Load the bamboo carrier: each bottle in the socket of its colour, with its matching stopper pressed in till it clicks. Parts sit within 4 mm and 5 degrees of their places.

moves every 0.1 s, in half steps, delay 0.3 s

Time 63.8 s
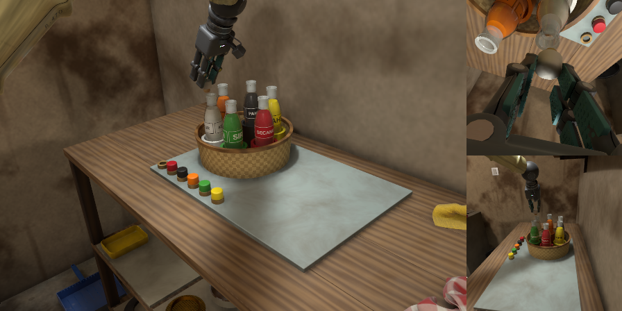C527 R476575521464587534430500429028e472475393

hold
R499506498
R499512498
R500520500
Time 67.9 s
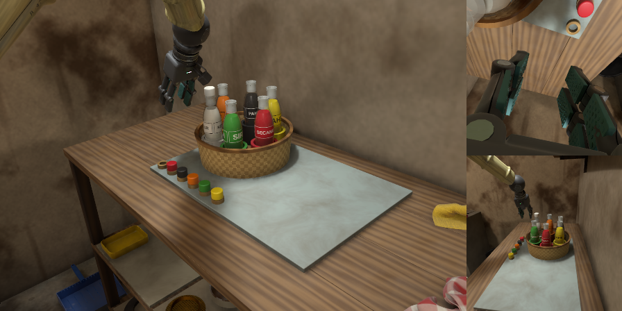C527 R454591515468587538424500435048e465471395

R491584471500508500500
R494564476500506500500
R497534486
hold
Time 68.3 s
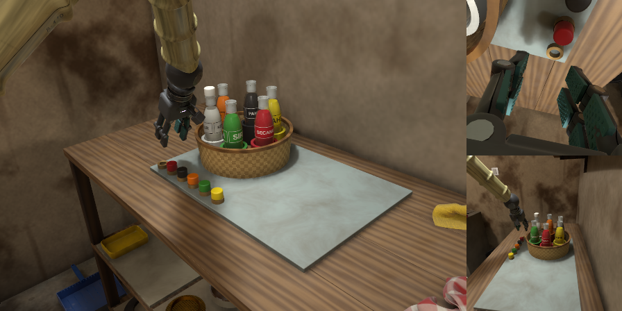C527 R450613507470587540420500439048e470478398

hold
hold
R496512505
R491522509
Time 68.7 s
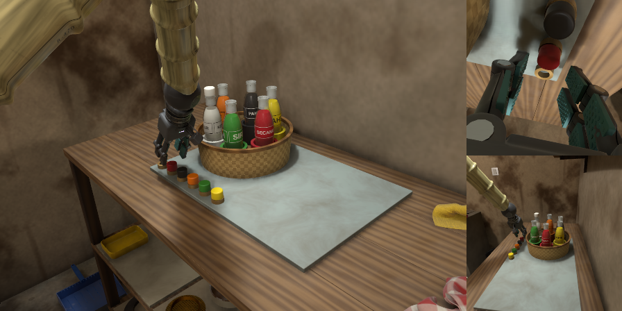C527 R449622504471586541419500442048e473483400

R491528512
R492524511
R494518506
R497508504
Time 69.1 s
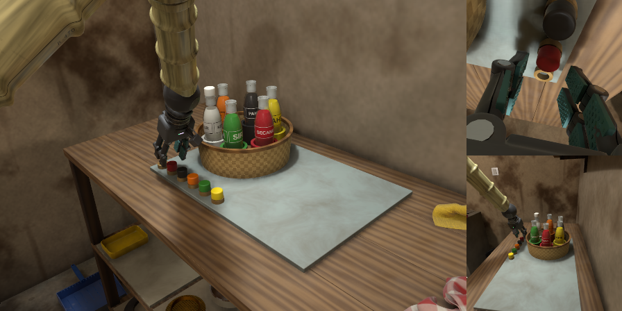C527 R448625505471587541419500442048e473485402

R499502503
hold
R500500500500500500460
R500500500500500500460
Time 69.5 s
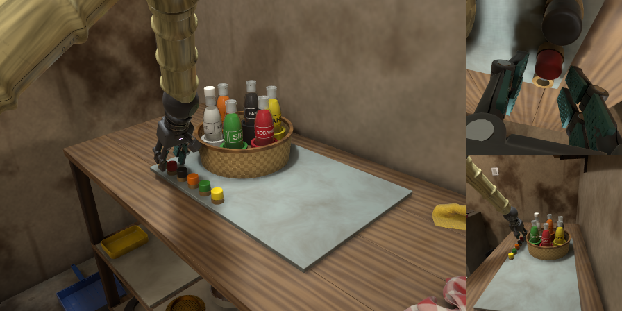C527 R447629506471587541419500442048e473488404

R500498500500500500460
R500498500500500500472
hold
hold
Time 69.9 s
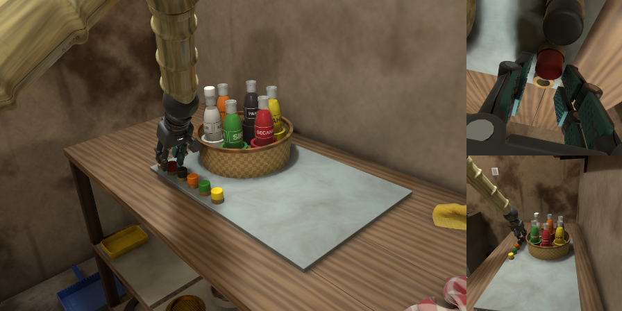C527 R447629506471587541419500442028e473488404

R499476498
R499450498e479460486
R499420498e470442478
R500404500
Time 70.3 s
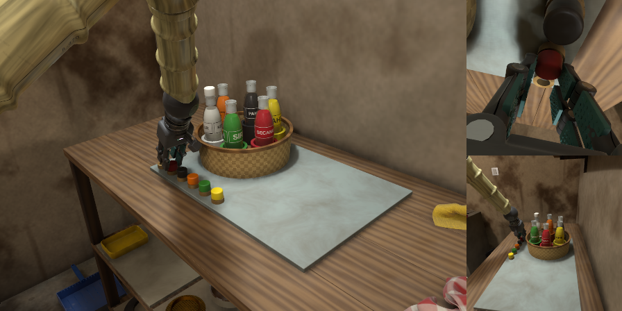C527 R447628506471587541419500442028e473488404

R515400499
R531402499
R546406498
R557410497
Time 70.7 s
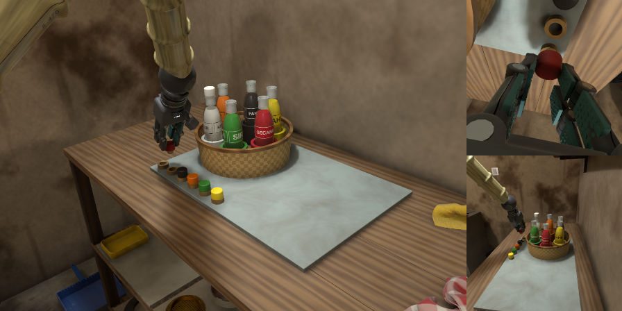C527 R447610506471587541419500442028e468476399

R567416498
R572422500
R580432500
R586440504e514496479
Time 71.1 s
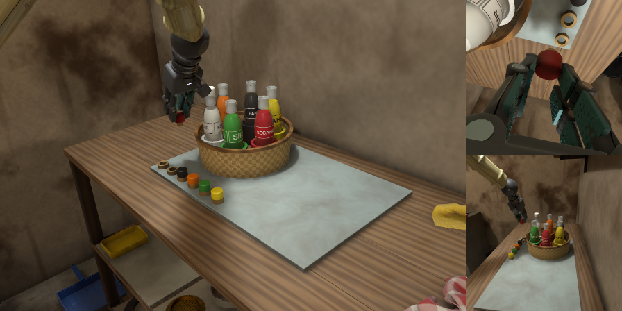C527 R458590506471587541419500442028e467466389

R591454505e518506488
R595466508e528518492
R598482509
R600494508
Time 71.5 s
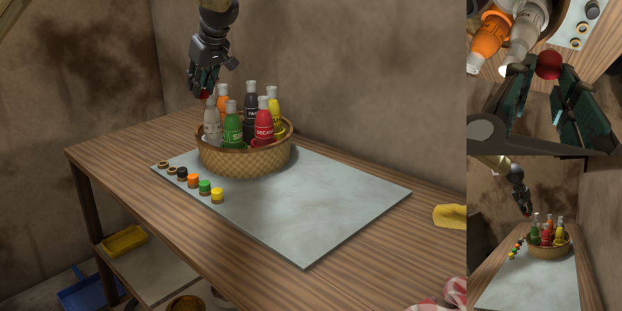C527 R476576506471587541419500441028e470464382

R594504506
R585510506
R574514506
R557514505
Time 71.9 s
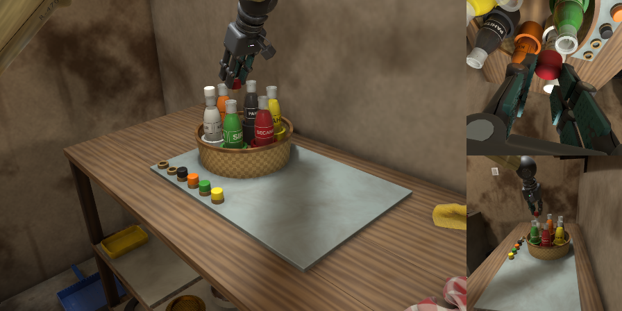C527 R497573508470587540419500441028e477470381

R531506504
hold
R498498501
hold
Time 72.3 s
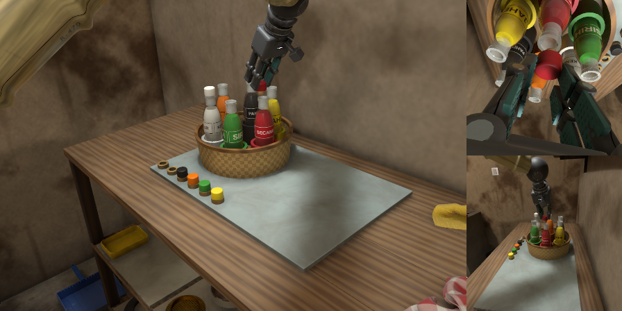C527 R512576509470587540419500441028e484479383

R500502500
R497506499
R497510499
R497518499
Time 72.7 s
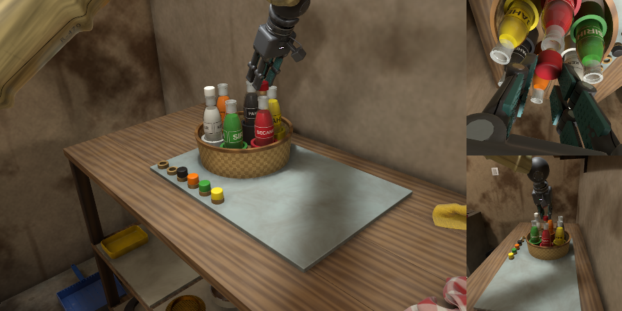C527 R513575509471587541419500442028e484479383

R498526501
R500532500
R500530500
R498528501
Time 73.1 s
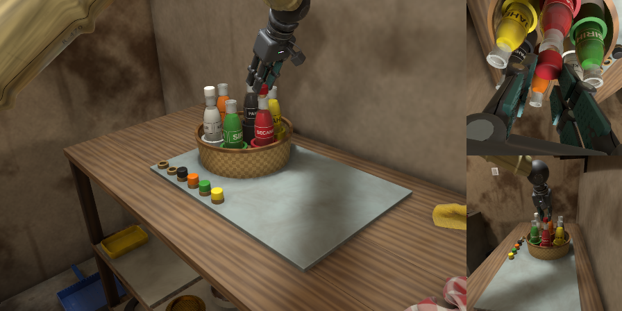C527 R512578509471587541419500442028e485480384

R498536501
R498536501
R498534501
R499522503
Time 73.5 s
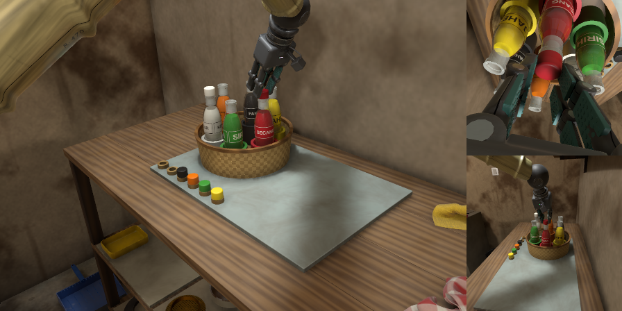C527 R512581509471587541419501442028e486482384

R499506503
R496498502
R496492502
R498490501
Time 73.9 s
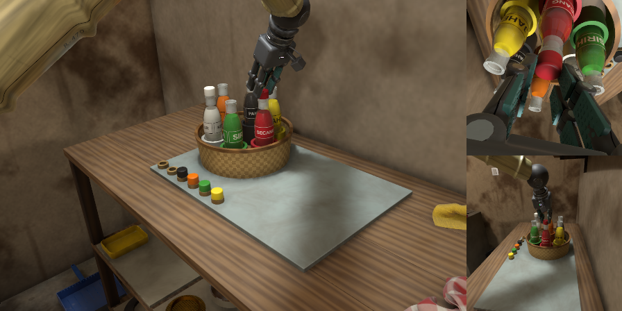C527 R512581509471586541419501442028e486482384

hold
hold
hold
R497502499
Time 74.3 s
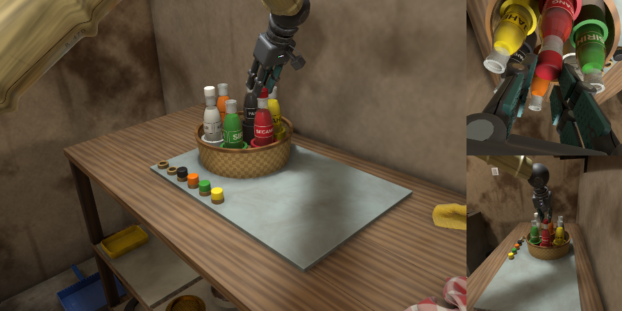C527 R512580509471587541419500442028e486481384

R497508499500500500520
hold
hold
R500500500
hold
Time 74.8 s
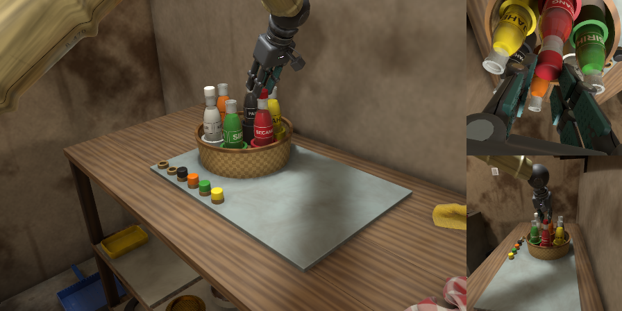C527 R512581509471587541419500442033e486482384

hold
R500472500
R495446498
R472442495
R442458490
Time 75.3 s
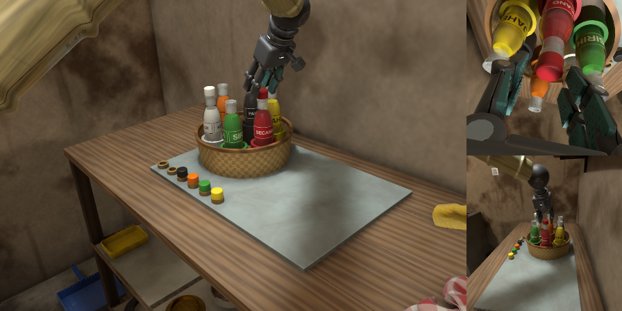C527 R512581509471587541419500442048e486482384

R415480486e459446483
R398498480
R393516478
R395530477
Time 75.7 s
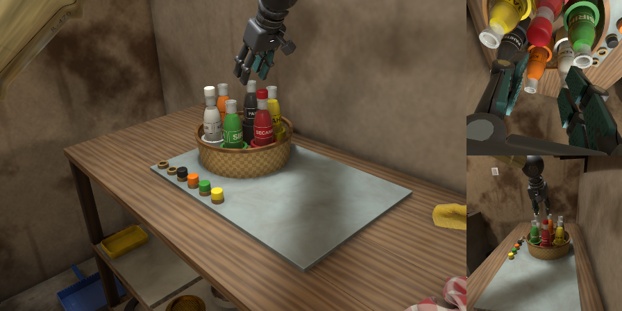C527 R504570507471586541419500442048e482474381

R404550477
R414564480
R431582481
R445592482
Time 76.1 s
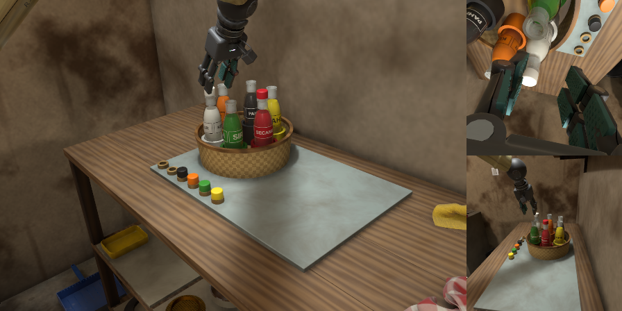C527 R481575503471587541419501442048e474464378

R454600482
R459602483
R464604483
R467602486
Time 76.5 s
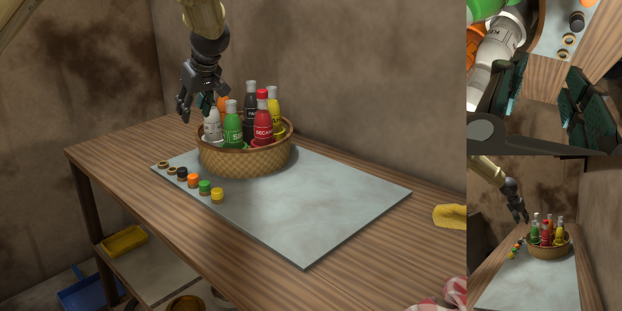C527 R467593498471587541419500442048e473466381

R473588487
R479568491
R486538494
R495512498
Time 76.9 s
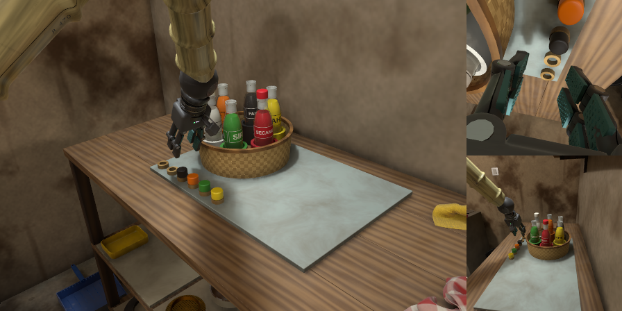C527 R459615495471587541419500442048e478476388

hold
hold
R496510505
R493522508
